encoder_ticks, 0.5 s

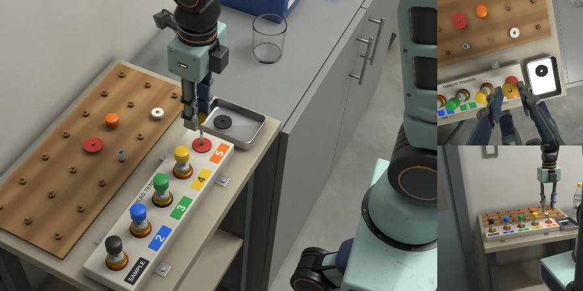R joints 1 9 -7 116 1 54 -2, 428 -55 121, 2 0 -100, -13 -99 0, 32. Torso joints 309. Camera 115 690 961, 22 -62 -76, -94 -35 1
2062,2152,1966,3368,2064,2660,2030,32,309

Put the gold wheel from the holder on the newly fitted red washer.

2064,2154,1965,3393,2064,2638,2027,25,309
